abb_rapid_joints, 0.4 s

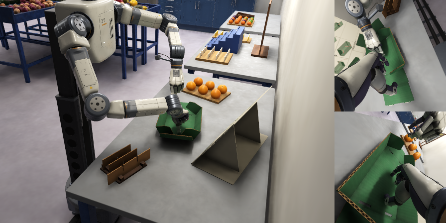R joints 32 32 -47 83 77 -60 -75, 529 -113 863, 22 6 -97, -8 100 4, 40, tips 11 11 118, 15 89 123, 6 44 74, -10 40 66, -22 39 60. L joints 73 39 -97 107 75 -51 -7, 452 66 960, -4 18 -98, -22 96 18, 37, tips 15 -9 117, 16 -79 112, 6 -44 75, -10 -40 66, -21 -39 60. Torso joints 828. Base. Camera 700 -1262 1624, -17 85 -50, 97 22 4
T_ROB_R: MoveAbsJ [32.0,31.6,-46.9,82.7,76.7,-60.0,-75.0], vmax, fine, tool0;
T_ROB_R: g_MoveTo 40.4;
T_ROB_R: Set_thumb [11.4,10.6,118.2];
T_ROB_R: Set_index [15.2,88.5,122.6];
T_ROB_R: Set_middle [6.3,43.5,74.1];
T_ROB_R: Set_ring [-9.7,40.4,65.7];
T_ROB_R: Set_little [-21.6,38.9,59.5];
T_ROB_L: MoveAbsJ [73.4,38.9,-97.3,107.0,75.5,-51.0,-7.4], vmax, fine, tool0;
T_ROB_L: g_MoveTo 37.2;
T_ROB_L: Set_thumb [14.6,-9.4,116.8];
T_ROB_L: Set_index [15.9,-79.4,111.6];
T_ROB_L: Set_middle [6.4,-43.9,74.7];
T_ROB_L: Set_ring [-9.9,-40.4,66.3];
T_ROB_L: Set_little [-21.3,-39.3,59.6];
Set_torso [827.6];
Set_base [0.0,0.0,0.0];

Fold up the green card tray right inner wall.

T_ROB_R: MoveAbsJ [32.3,30.6,-48.3,80.8,74.7,-60.1,-74.5], vmax, fine, tool0;
T_ROB_R: g_MoveTo 42.8;
T_ROB_R: Set_thumb [13.3,10.5,119.4];
T_ROB_R: Set_index [17.3,92.0,123.8];
T_ROB_R: Set_middle [6.4,43.5,74.2];
T_ROB_R: Set_ring [-9.7,40.4,65.8];
T_ROB_R: Set_little [-21.4,38.9,59.6];
T_ROB_L: MoveAbsJ [64.8,49.5,-89.3,93.9,105.3,-47.1,-57.6], vmax, fine, tool0;
T_ROB_L: g_MoveTo 28.2;
T_ROB_L: Set_thumb [15.3,-17.2,112.3];
T_ROB_L: Set_index [16.6,-73.1,106.9];
T_ROB_L: Set_middle [6.4,-43.9,72.7];
T_ROB_L: Set_ring [-9.9,-40.4,65.3];
T_ROB_L: Set_little [-21.3,-39.3,58.6];
Set_torso [826.6];
Set_base [0.1,0.0,0.0];
